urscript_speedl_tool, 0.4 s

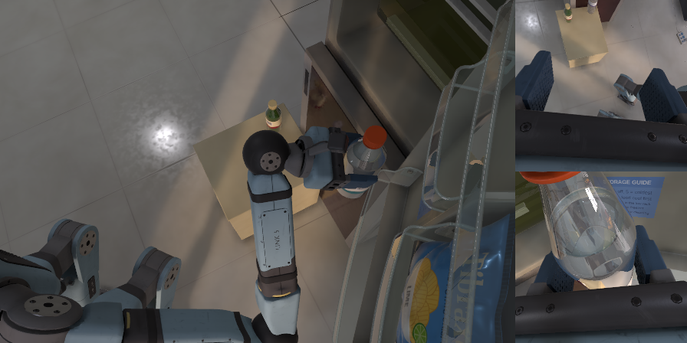R 136 598 243, 95 30 1, 1 0 -100, 61. L -570 368 525, 76 65 0, 7 -8 -99, 94. Camera 1732, -7 93 36, 100 8 0

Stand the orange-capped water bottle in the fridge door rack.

speedl(in_tool([0.044, 0.051, 0.133, -0.19, 0.01, 0.06]), a=5) # right
rq_move(118) # right
speedl(in_tool([0.000, 0.000, 0.000, 0.00, 0.00, 0.00]), a=5) # left
rq_move(0) # left
